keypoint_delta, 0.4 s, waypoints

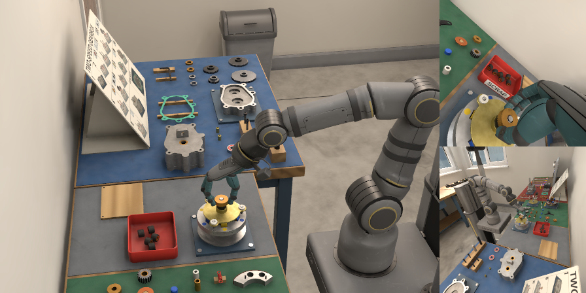R -4 874 1066, 1 100 -1, -100 1 10, 26, tips 13 21 104, 20 58 106, 5 59 105. Base. Camera 979, -1 56 83, 100 1 0

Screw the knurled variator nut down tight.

R501500501462501478532500523t503518495i498489497m500489496 B500500500
